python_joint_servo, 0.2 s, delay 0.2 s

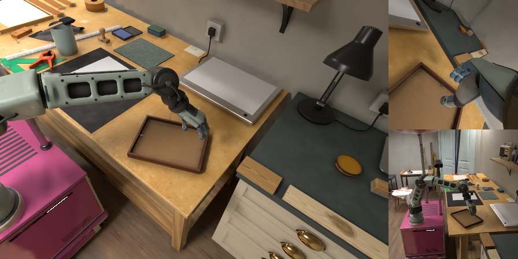R joints -31 29 35 75 -44 53 50, 750 511 999, 1 1 -100, 90 44 1, 44, tips 12 11 105, 18 68 105, 3 67 106, -10 68 103, -23 70 92. Camera 1025 67 1586, -35 57 -75, 79 61 9
arm.servo_j([-0.535, 0.508, 0.606, 1.304, -0.773, 0.930, 0.867])
arm.gripper.move(0.044)
arm.move_thumb(0.012, 0.011, 0.105)
arm.move_index(0.018, 0.068, 0.105)
arm.move_middle(0.003, 0.067, 0.106)
arm.move_ring(-0.010, 0.068, 0.103)
arm.move_little(-0.023, 0.070, 0.092)

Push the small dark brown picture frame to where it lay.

arm.servo_j([-0.488, 0.323, 0.666, 1.489, -0.711, 0.935, 0.916])
arm.gripper.move(0.060)
arm.move_thumb(0.012, 0.000, 0.105)
arm.move_index(0.017, 0.078, 0.106)
arm.move_middle(0.003, 0.078, 0.106)
arm.move_ring(-0.010, 0.079, 0.102)
arm.move_little(-0.023, 0.080, 0.090)
